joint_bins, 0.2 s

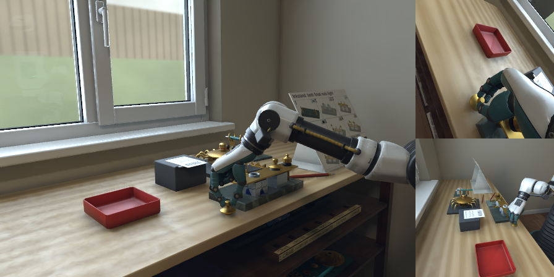R joints 26 1 88 5 -74 -6, 580 -222 34, 0 0 -100, 99 11 0, 6, tips 15 34 124, 24 56 125, 6 54 125, -10 43 56, -22 41 51. Torso joints 318. Base. Camera 384 495 317, 32 -93 -18, -95 -32 -2

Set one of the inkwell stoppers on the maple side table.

128 128 128 128 128 128 0 127 122 130 128 131 130 128 130 129 128 128 128 128 128 128 128 128 128 128
